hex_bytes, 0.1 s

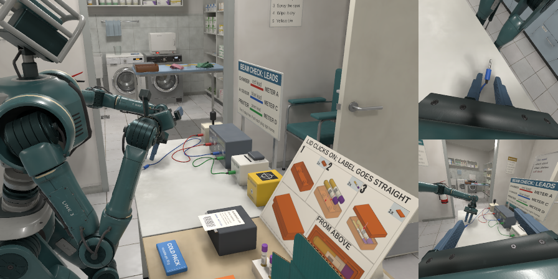R -144 274 974, 9 7 99, 95 -31 -6, 110. L -268 564 1372, -26 82 -51, -90 -1 44, 26. Base. Camera 611, 0 33 94, 100 1 0

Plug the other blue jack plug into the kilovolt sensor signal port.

8008008008008008000007EF807870800800800C26800800800
